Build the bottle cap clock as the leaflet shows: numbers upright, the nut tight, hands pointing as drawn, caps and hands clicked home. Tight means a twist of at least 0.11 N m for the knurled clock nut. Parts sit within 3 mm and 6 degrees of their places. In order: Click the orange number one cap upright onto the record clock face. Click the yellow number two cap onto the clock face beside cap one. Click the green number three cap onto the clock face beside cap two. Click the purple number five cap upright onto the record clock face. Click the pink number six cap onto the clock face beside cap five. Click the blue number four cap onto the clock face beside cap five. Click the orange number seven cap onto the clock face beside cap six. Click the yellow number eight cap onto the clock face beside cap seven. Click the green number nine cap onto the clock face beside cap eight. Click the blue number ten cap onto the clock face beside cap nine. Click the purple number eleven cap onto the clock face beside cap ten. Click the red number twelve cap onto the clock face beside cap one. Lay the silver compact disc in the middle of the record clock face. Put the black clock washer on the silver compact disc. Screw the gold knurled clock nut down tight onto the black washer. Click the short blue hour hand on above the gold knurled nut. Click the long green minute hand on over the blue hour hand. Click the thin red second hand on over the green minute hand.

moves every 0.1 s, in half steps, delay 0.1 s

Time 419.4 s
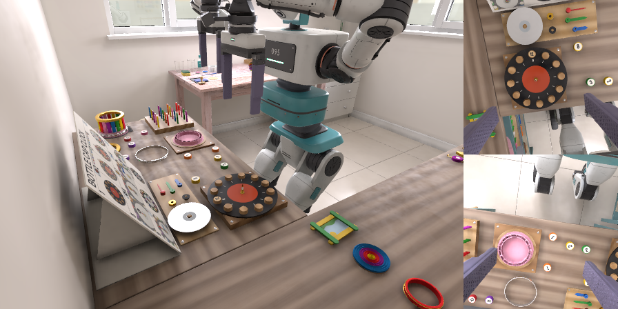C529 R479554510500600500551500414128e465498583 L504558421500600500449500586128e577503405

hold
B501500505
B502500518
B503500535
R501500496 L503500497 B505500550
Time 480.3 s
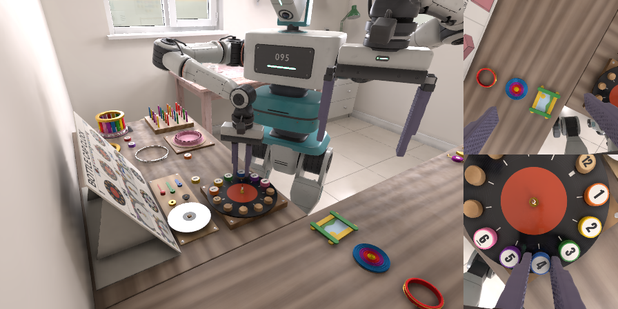C529 R507626440500600500403500524028e446536477 L559558364500600500409500541128e620506406

hold
hold
hold
hold
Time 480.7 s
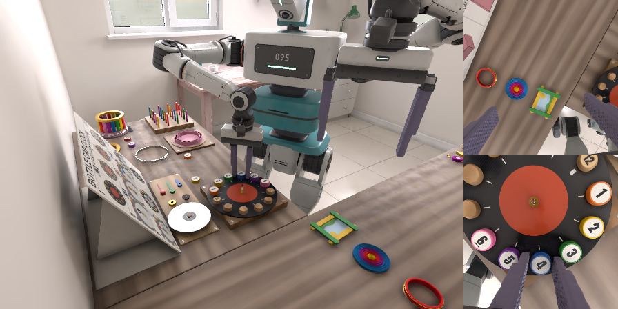C529 R507627440500600500403500524034e446537476 L559558364500600500409500541128e620506406

R500496500
R500488500
R500480500
R500482500
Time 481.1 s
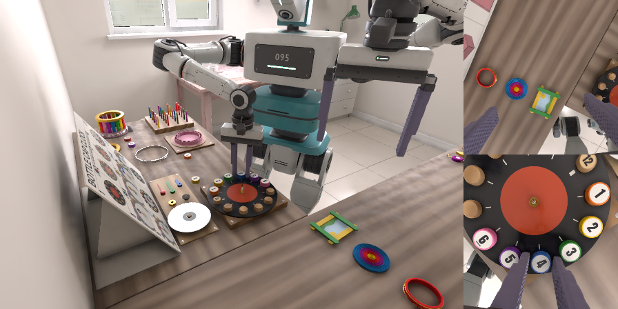C529 R507625440500600500403500524034e446535477 L559558364500600500409500541128e620506406

R500490500
hold
hold
R500500500500500500482
hold
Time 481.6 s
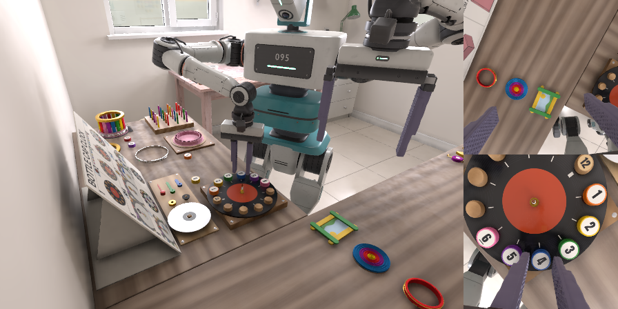C529 R507624440500600500403500524034e446535477 L559558364500600500409500541128e620506406

hold
hold
hold
R500506500
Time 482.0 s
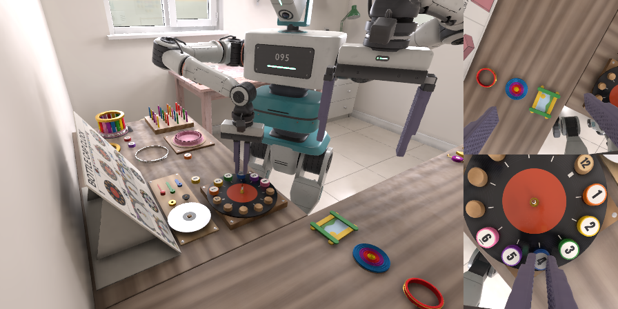C529 R507624440500600500403500524016e446535477 L559558364500600500409500541128e620506406

R500512500
R500520500
R500524500
R500532500
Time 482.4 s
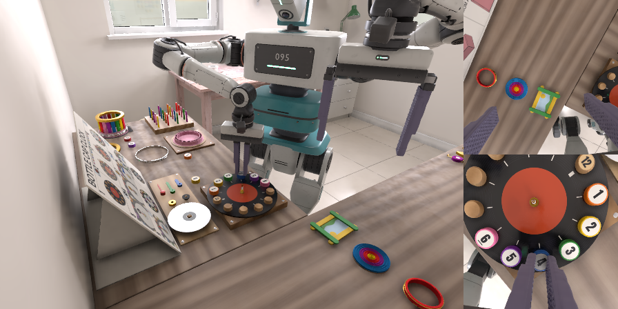C529 R507625440500600499403500524016e446535477 L559558364500600500409500541128e620505406

R500538500
hold
hold
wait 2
R500522500
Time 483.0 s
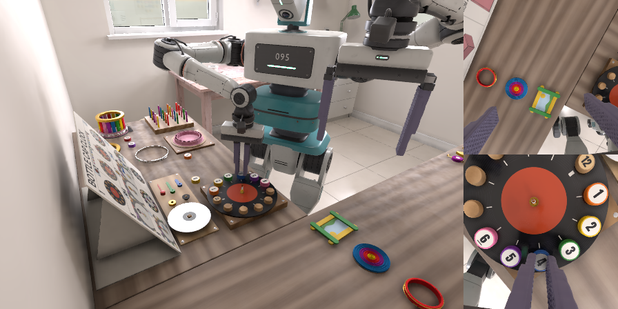C529 R507625440499600500403499524016e446536477 L560558364500600500409500541128e620506406

R500506500
R498490499
R492474505500496500505
R463470531500486500500
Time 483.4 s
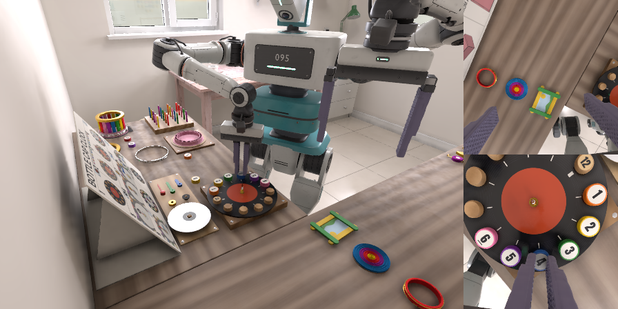C529 R507622440500600500403500523016e445534478 L559558364500600500409500541128e620506406

R431480557500476500511e437478574
R410492572500472500500e431484596
R406498577500470500514e431492613
R405500579500470500500e439500624
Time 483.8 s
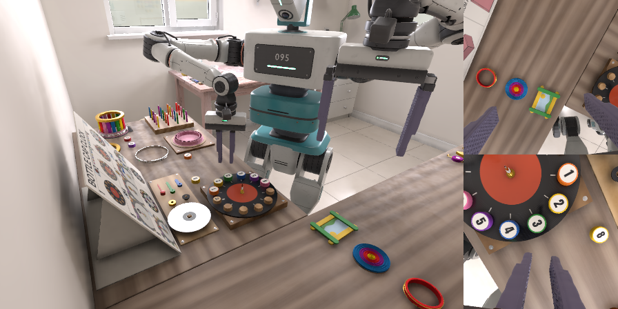C529 R491620452500600500400500506032e435531491 L559558364500600500409500541128e620506406

R403500578502470501506e448504634
R401502578502468501500e462508642
R403502578502468501504
R408508576502470501500
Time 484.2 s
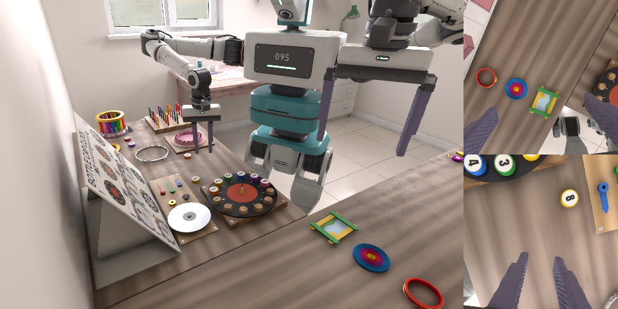C529 R470620470501600499402501483042e423532521 L559558364500600500409500541128e620505406

R417516566501474503500
R444524545501480503500
R472530523502488501500
R489520506502494501500
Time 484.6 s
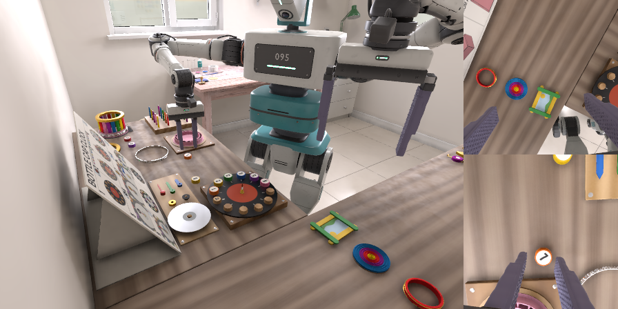C529 R455624482501600499406500465042e423538548 L559558364500600500409500541128e620505406

R496506500501498503503
R500500500
hold
hold
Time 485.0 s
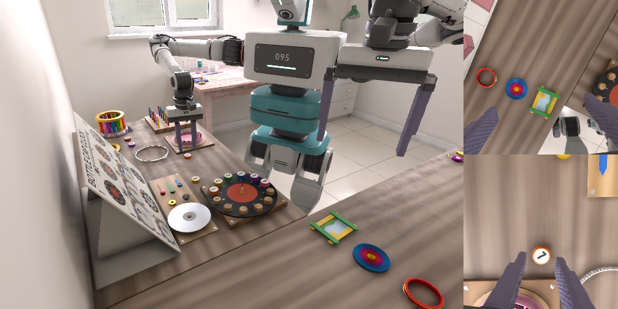C529 R455625482500600500407500464045e423538548 L559558364500600500409500541128e620505406

hold
hold
R499518497501500498500
R499534497
R498540499
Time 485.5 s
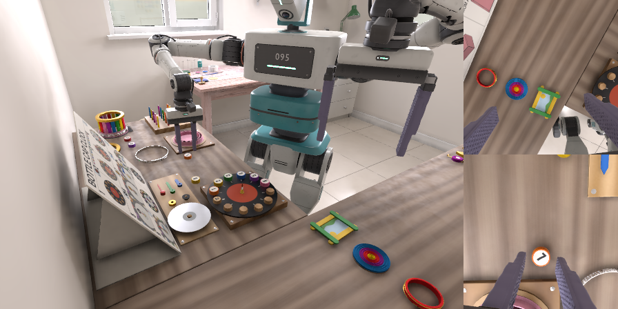C529 R455628482500600500407500464045e423539547 L559558364500600500409500541128e620505406

R500536500
R503522499
hold
R500500500
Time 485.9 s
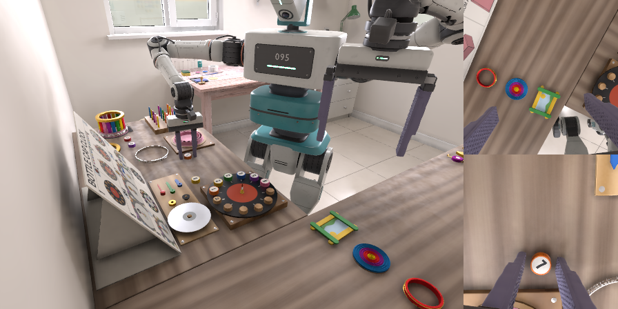C529 R455634482500600500407500464045e423540545 L559558364500600500409500541128e620505406

R499500502500500500473
hold
R500500500
hold
hold
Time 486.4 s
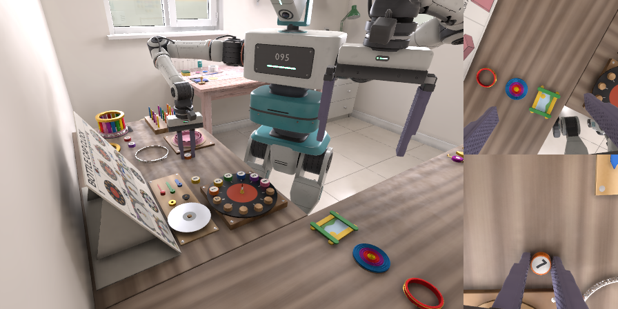C529 R455634482500600500407500464029e423540545 L559558364500600500409500541128e620505406

hold
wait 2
R501482498500502500500
R505460493500506500500e501484503
R529444475500514500500e497474469
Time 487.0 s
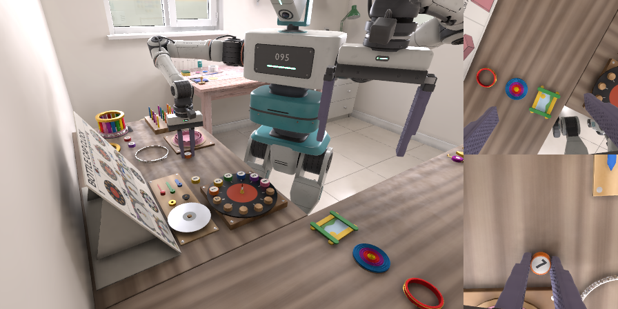C529 R455630481500600500406500466029e423539545 L559558364500600500409500541128e620506406

R557438453502522501500e493466422
R580456432502524501500e497468381
R593480420500526500500e510476356
R599496416500528500500e526484349
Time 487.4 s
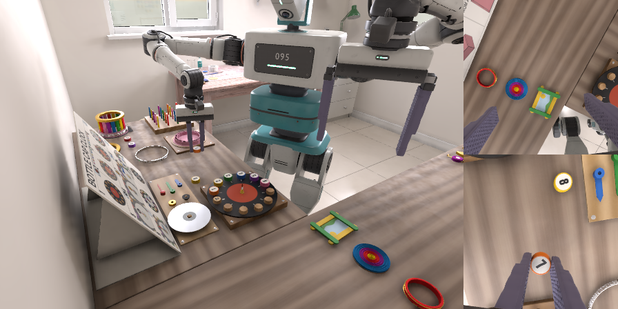C529 R469621470500600501402500481029e422533530 L559558364500600500409500541128e620505406

R601498415499528497500e543492356
R601500415499528497500e553498368
R600500414498528499500e565502377
R600500414498528499500e570506390
